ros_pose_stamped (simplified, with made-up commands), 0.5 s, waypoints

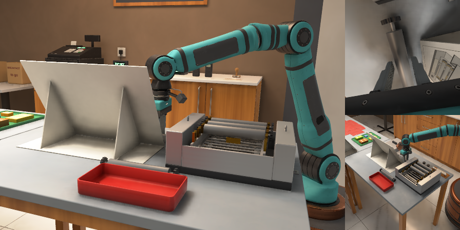R 790 -250 8, 0 0 -100, 87 48 0, 37. Camera 1440 533 296, -65 -73 -21, -75 67 3
pose: {position: {x: 0.7901, y: -0.2504, z: 0.0075}, orientation: {x: -0.507, y: -0.862, z: 0.001, w: 0.002}}
gripper: {position: 0.0370}

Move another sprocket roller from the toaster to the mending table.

pose: {position: {x: 0.7800, y: -0.1851, z: 0.1023}, orientation: {x: -0.503, y: -0.864, z: 0.002, w: 0.002}}
